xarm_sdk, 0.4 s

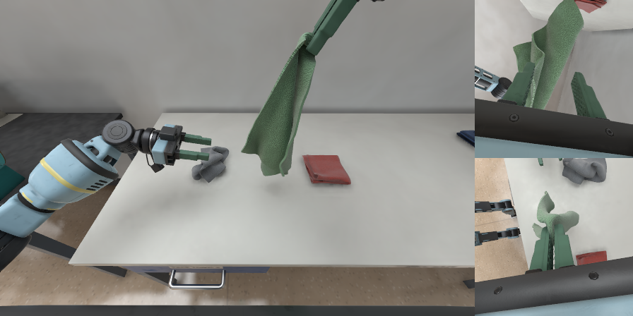R 516 -127 1258, 0 43 -90, 100 1 0, 4. L 524 87 1015, 1 -98 -20, 100 1 1, 50. Base. Head 0 46. Camera 192 0 1318, 70 0 -72, 0 -100 0
right.set_servo_cartesian([516.1, -127.1, 1257.6, 179.8, -25.2, 90.8])
right.set_gripper_position(34)
left.set_servo_cartesian([523.5, 87.5, 1015.2, 178.1, 78.6, 88.7])
left.set_gripper_position(385)
base.move(0.0, 0.0, 0.0)
head.move(0.1, 45.7)

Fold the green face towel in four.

right.set_servo_cartesian([516.1, -127.2, 1258.0, 179.7, -25.3, 91.0])
right.set_gripper_position(25)
left.set_servo_cartesian([523.3, 86.5, 1015.2, 178.1, 78.5, 88.7])
base.move(0.1, -0.1, 0.0)
head.move(0.1, 45.8)
